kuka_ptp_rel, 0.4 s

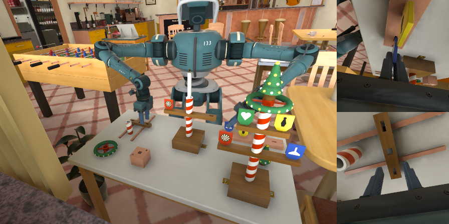R joints 105 54 -124 121 85 -71 -10, 373 -241 49, -1 -7 -100, -97 25 -1, 40. L joints 93 61 -112 107 -58 55 -73, 402 180 69, -12 -57 -81, 98 -21 0, 5. Torso joints 280. Base. Camera 1142 64 550, -85 -19 -49, -19 98 -5

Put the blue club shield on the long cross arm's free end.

L: PTP_REL {A1 6.20, A2 -3.71, A3 5.25, A4 -1.43, A5 3.47, A6 6.85, A7 6.85}
L: GRIP(0.0)
